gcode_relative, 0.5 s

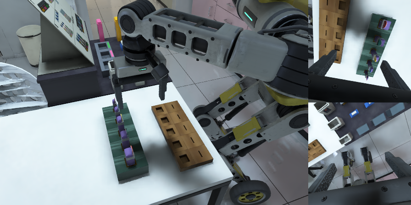R 388 -111 331, 0 0 -100, 0 -100 0, 110. L 467 302 169, 1 -1 -100, 96 30 1, 99. Base. Camera 440 732 541, -1 -75 -67, -100 2 -1

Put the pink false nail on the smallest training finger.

T2 G91 G1 X-71.0 Y76.9 Z7.5 A0.2 B-0.1 C0.0 S110.0
